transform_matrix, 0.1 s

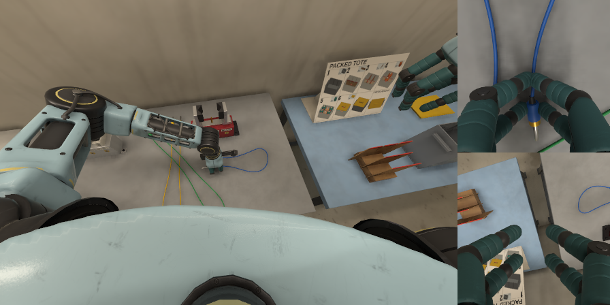R 381 -361 1269, 0 0 -100, 0 100 0, 24, tips 19 -20 131, 19 20 131, -19 20 131, -19 -20 131. L 352 73 867, 1 -5 -100, -99 -16 0, 0, tips 18 2 131, 19 -7 133, -19 -13 130, -19 12 130. Base. Camera 115 3 1508, 43 3 -90, 7 -100 0
right matrix: -1.000 0.000 -0.003 0.381 0.000 1.000 0.001 -0.361 0.003 0.001 -1.000 1.269; gripper: 0.024; thumb: 0.019 -0.020 0.131; index: 0.019 0.020 0.131; middle: -0.019 0.020 0.131; ring: -0.019 -0.020 0.131
left matrix: 0.156 -0.988 0.010 0.352 -0.986 -0.157 -0.054 0.073 0.055 -0.001 -0.998 0.867; gripper: 0.000; thumb: 0.018 0.002 0.131; index: 0.019 -0.007 0.133; middle: -0.019 -0.013 0.130; ring: -0.019 0.012 0.130
base: 0.000 0.000 0.000

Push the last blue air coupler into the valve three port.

right matrix: -1.000 0.000 -0.002 0.380 0.000 1.000 0.000 -0.361 0.002 0.000 -1.000 1.269; thumb: 0.019 -0.019 0.130; index: 0.019 0.021 0.131; middle: -0.019 0.021 0.131
left matrix: 0.152 -0.988 0.008 0.351 -0.987 -0.152 -0.053 0.077 0.054 0.000 -0.999 0.896; thumb: 0.018 -0.028 0.108; index: 0.019 0.037 0.094; middle: -0.019 0.026 0.101; ring: -0.019 -0.027 0.101
